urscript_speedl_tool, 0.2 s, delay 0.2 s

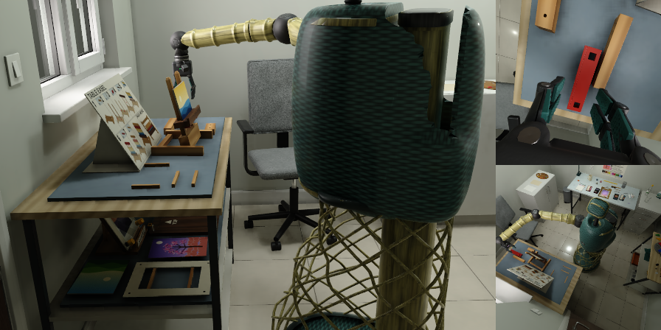R -288 424 2198, 2 100 -1, -100 2 1, 58. Base. Camera 1347, -1 33 95, 100 2 0

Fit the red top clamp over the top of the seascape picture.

speedl(in_tool([-0.022, 0.007, 0.090, 0.00, 0.00, 0.00]), a=5)
rq_move(117)
set_base([0.000, 0.000, 0.00])
